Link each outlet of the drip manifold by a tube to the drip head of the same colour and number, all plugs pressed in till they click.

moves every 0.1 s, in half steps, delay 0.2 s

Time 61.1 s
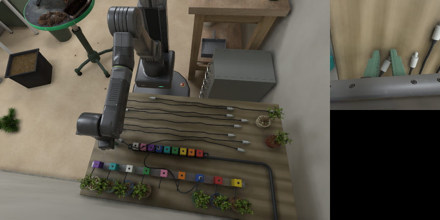C565 R431684299501600500491500600020e456599384

hold
hold
hold
R500494502
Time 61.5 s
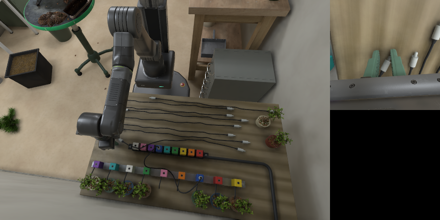C565 R431684299501600501491500600028e456599384

R500478500500502502500
R504464498501506508500
R512462495504518520500
R517468493505530533500
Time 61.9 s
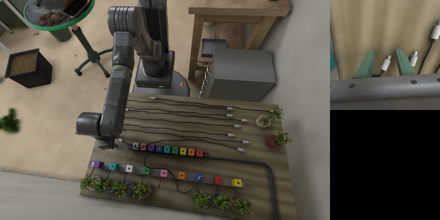C565 R431682299500600500491500600040e457599385

R521476492507536539500
R521480490507536539500
R521484490509536539500
R521484492509536539500
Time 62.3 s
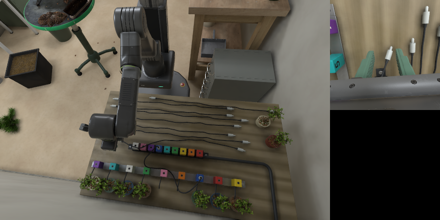C565 R434675298480598507512496599040e462600383

R519486492507534537500
R517486493505528531500
R510490497504520520500
R506494499503512512500
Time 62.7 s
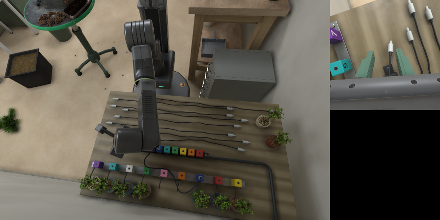C565 R438671295457588521538497592040e470607374

R502496500501506506500
R500498502
hold
hold
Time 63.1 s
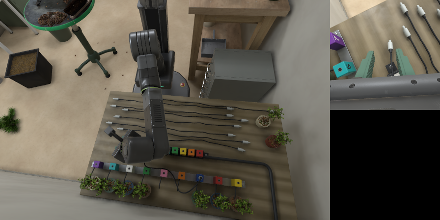C565 R440670294450582528548500588040e472611369

R497508508495500490482
R493516513488500479500
R488520519484502471500
R490524519483502468500
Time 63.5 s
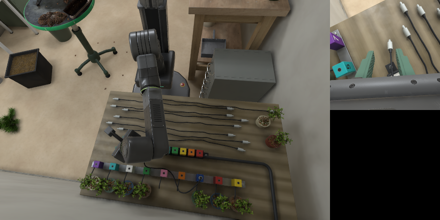C565 R440671295452583527548500588040e472610370

R491530517482500470500
R491532515486500477500
R491528511493500487500
R493522507
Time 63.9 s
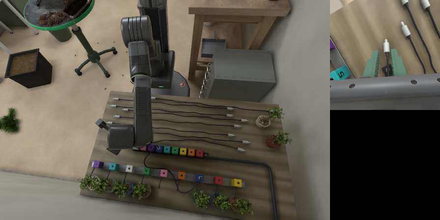C565 R438677298471594516549500587022e466603379

R498512504
R500504502
hold
hold
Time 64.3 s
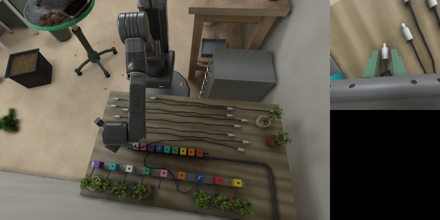C565 R437682300477596513549500587022e464602380

R500498502
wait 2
R502496500
hold
R500498502
hold
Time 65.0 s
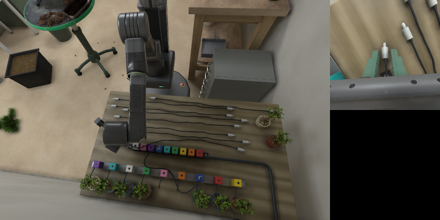C565 R437681300477596513549500587022e464602380

hold
R500500502500500500478
hold
hold
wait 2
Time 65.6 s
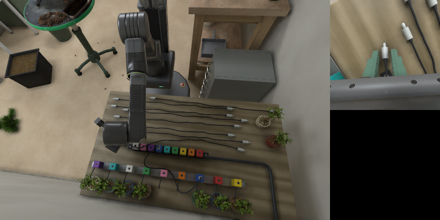C565 R437682300477596513549500587022e464602380

hold
R500484502498502500500
R500462502
R500436502490510495500
R500416502479524488500
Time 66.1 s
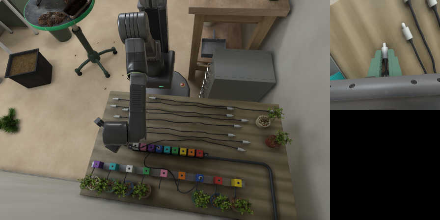C565 R437681300477596513549500587011e464602381

R504410502469534483500
R510420501463538481500
R518436498462540479500
R528454496462540479500
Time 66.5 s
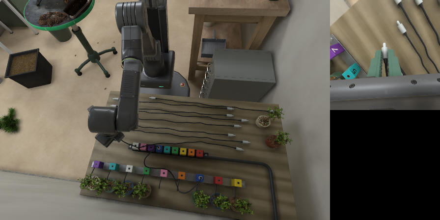C565 R437667300483598505560506580011e462596389

R539470495461540481500
R545480496462540481500
R549486494462540481500
R549492494462540481500
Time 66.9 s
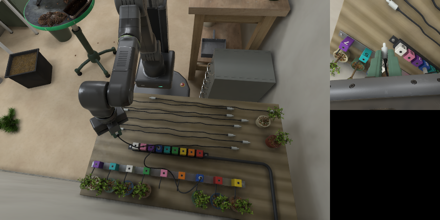C565 R443654298496597476584516551011e462590403

R551496492462540479500
R551498492462540479500
R549504490463540481500
R545512488465538483500
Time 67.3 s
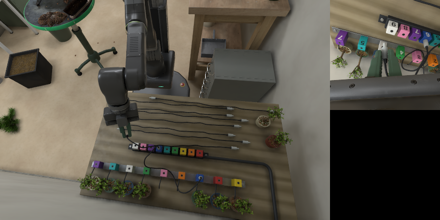C565 R454652297499587450597512519011e464586417

R536528483473528486500
R520550482485514491500
R505556484
R499546492
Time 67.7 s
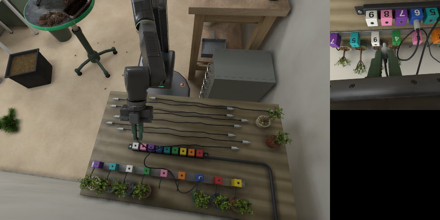C565 R463655294492572431600502491010e466585421

R498528500
R498510502
hold
hold
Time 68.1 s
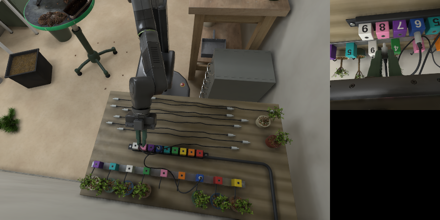C565 R464666291492571430599500489010e467586416

hold
R500508502
R498516500
R498516500
R500512502
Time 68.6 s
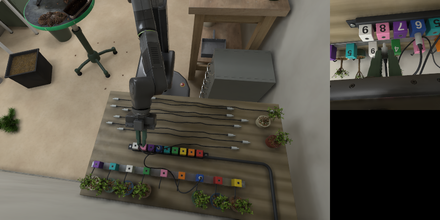C565 R464666291492571430599500489010e467586416

R500508502
R500506502
R500508500
R500510500
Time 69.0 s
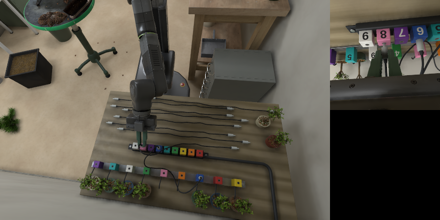C565 R464669291492571430599500489010e468587414

hold
hold
R498514500
R498520500
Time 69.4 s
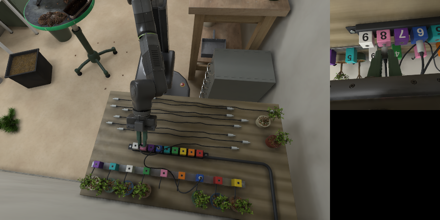C565 R464670291492570429599500489010e468587414

R498522498
R500526498
R498530498
R498532498
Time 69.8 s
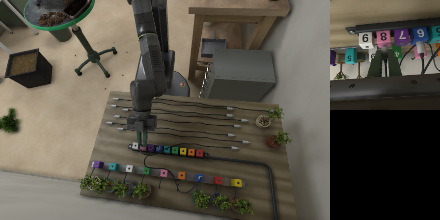C565 R464670291493570429599499489011e468587413

hold
hold
hold
hold
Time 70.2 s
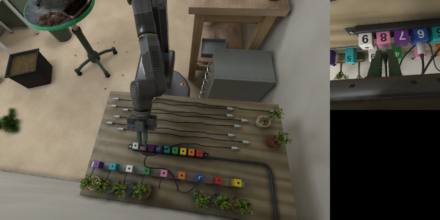C565 R464671291493569428599499489011e468587413

R498532498
R498538498
R498540496
hold
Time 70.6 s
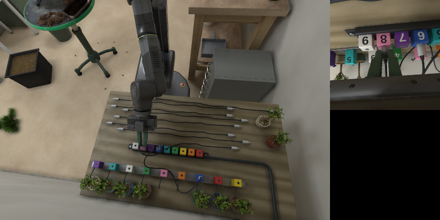C565 R464672291493568427599499489010e468587413

R498528498
R498514498
R498504498
R500494500
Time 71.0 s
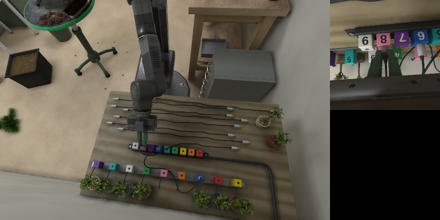C565 R464672291493569428599499489011e468587413

R500492500
hold
hold
R498496500498500500510
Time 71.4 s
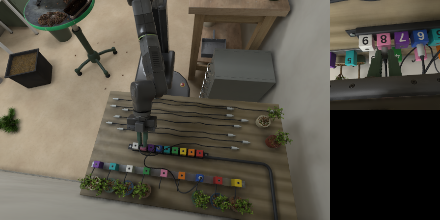C565 R464672291492571430599500489010e468587413

R498498500498500500509
R498502500
hold
R500500500
R500492504
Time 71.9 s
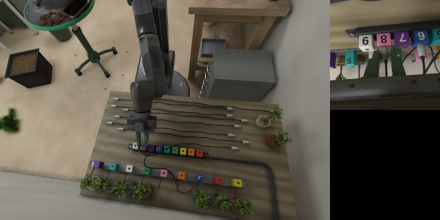C565 R464672291492571430599499489019e468587413

R502478520
R505460539
R511440559502504498500
R522428570507508493500
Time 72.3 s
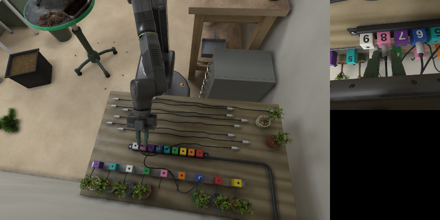C565 R464669294492571430599500489019e467586415

R543436558516518479500
R565454534525530466500
R575478510531536461500
R577492494533536461500
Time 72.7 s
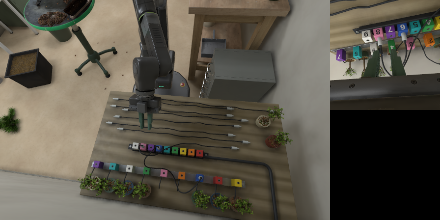C565 R471655306493577436597490478019e466584430

R575500486532536459500
R576504484532536459500
R573504486531536461500
R571502486531536461500
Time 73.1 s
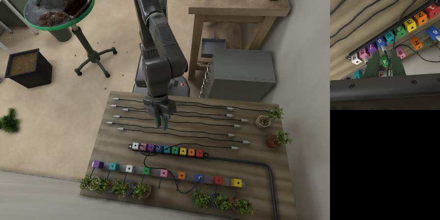C565 R487654305504590456581471449019e469585422

R571500486530536458500
R571502486530536458500
R571502486529536460500
R571502486529534460500
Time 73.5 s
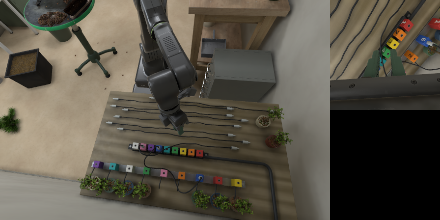C565 R504654301523594474553466422019e474589409

R571500486532534459500
R571500486532536459500
R571502488529536460500
R571502488527536460500
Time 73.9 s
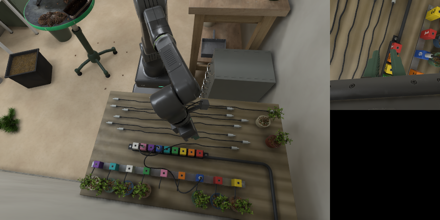C565 R519655298545588487520475405019e477593398

R571508488527534462500
R567518488525528468500
R551526492514518479500
R530528497
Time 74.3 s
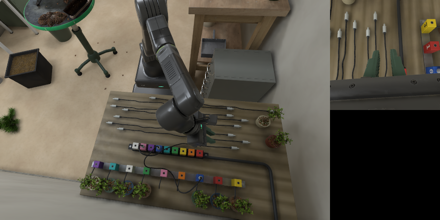C565 R535657294566575490490495401019e479596392

R512516501
hold
R498498502500500500500
hold
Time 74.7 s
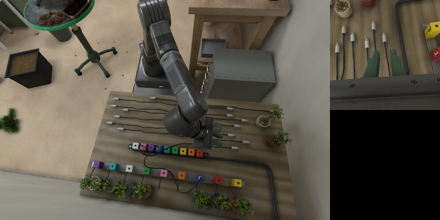C565 R541661293570571489485500401019e481598389

R502502502
R518514500500498500500
R538532497500496500500
R561552493500492500500
R573564494500492498500
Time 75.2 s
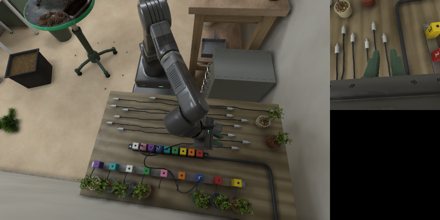C565 R543663293570571490485500401019e482599388

R561566495500496498500
R540558499
R518542502
R506530501
